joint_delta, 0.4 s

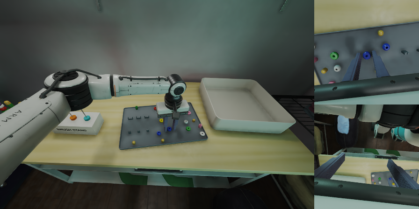R joints 157 70 -98 129 -34 115 -109, 201 -280 355, 0 0 -100, 0 100 0, 128. L joints 85 5 -98 73 88 -80 83, 487 -19 20, 0 0 -100, -26 97 0, 33. Torso joints 332. Base. Camera 152 9 505, 71 8 -70, 11 -99 0

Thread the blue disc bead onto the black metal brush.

R499501500502499499500500 L501501492502503507501467 T501 B500500500
